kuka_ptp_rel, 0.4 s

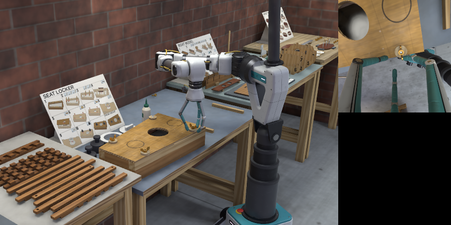R joints 94 39 -79 122 -86 99 101, 376 -71 128, 0 0 -100, -96 29 0, 48, tips 0 -29 199, 26 19 200, -25 15 199. Torso joints 281. Base. Camera 1268 1604 971, -38 -84 -37, -91 41 1

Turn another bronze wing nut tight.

PTP_REL {A1 0.51, A2 3.99, A3 -0.03, A4 -1.65, A5 -0.02, A6 0.11, A7 24.89}
GRIP(31.1)
SET_index({index_x 0.0, index_y -2.6, index_z 0.0})
